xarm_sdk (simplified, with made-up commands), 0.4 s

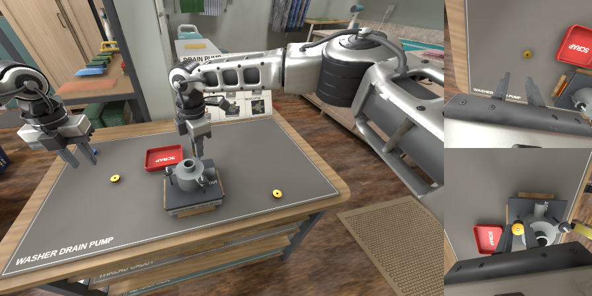R 500 -9 126, 0 0 -100, -94 -34 0, 23. L 489 286 142, 0 0 -100, 8 -100 0, 33. Base. Camera 123 -15 466, 73 -13 -67, -18 -98 0
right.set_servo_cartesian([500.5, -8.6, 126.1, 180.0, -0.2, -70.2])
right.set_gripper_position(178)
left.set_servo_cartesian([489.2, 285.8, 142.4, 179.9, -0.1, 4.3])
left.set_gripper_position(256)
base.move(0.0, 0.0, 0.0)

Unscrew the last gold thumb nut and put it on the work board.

right.set_servo_cartesian([499.8, -7.4, 126.1, 180.0, -0.3, -18.5])
right.set_gripper_position(0)
left.set_servo_cartesian([489.2, 286.2, 142.7, 179.9, -0.2, 4.3])
base.move(-0.2, 0.0, 0.0)
